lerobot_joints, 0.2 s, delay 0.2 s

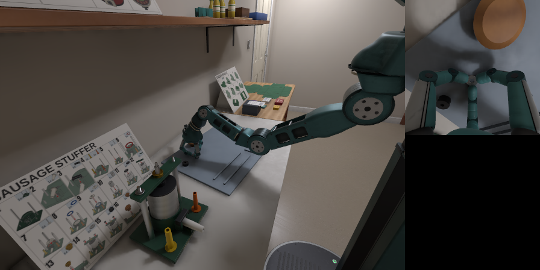R joints 5 48 67 17 -78 157, 673 -23 859, 0 0 -100, -94 -35 0, 18, tips 0 -17 136, 14 8 136, -15 9 136. Torso joints 578. Base. Camera 238 673 1414, 42 -77 -47, -89 -46 -5
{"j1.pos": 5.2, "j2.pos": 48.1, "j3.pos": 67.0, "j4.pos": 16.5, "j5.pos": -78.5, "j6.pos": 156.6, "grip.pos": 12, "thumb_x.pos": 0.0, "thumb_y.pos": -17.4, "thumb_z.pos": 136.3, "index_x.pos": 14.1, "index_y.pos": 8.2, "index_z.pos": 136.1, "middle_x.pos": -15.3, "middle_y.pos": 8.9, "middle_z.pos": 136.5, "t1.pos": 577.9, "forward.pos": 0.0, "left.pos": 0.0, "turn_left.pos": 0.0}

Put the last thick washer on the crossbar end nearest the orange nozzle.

{"j1.pos": 5.2, "j2.pos": 49.3, "j3.pos": 68.8, "j4.pos": 16.4, "j5.pos": -81.3, "j6.pos": 157.4, "grip.pos": 2, "thumb_x.pos": 0.0, "thumb_y.pos": -14.5, "thumb_z.pos": 135.0, "index_x.pos": 11.1, "index_y.pos": 6.2, "index_z.pos": 134.1, "middle_x.pos": -11.3, "middle_y.pos": 5.8, "middle_z.pos": 133.4, "t1.pos": 577.9, "forward.pos": 0.0, "left.pos": 0.0, "turn_left.pos": 0.0}
